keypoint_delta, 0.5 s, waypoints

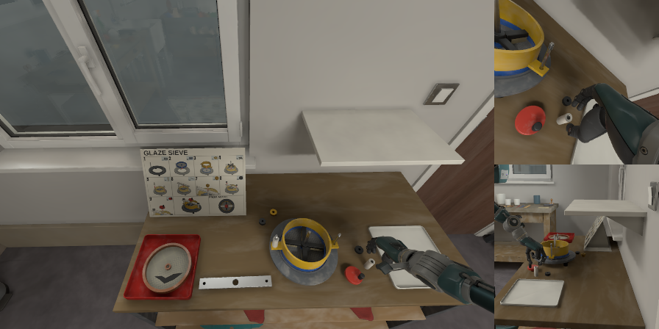R 437 743 285, 1 100 0, -3 0 100, 35, tips 15 21 124, 24 72 125, 7 72 125, -10 40 66, -21 39 60. Base. Camera 820, 0 71 71, 100 0 0

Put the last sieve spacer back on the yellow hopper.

R498527499500501516501501483t500507500i500490500m500490500r500500500l500500499 B500500500
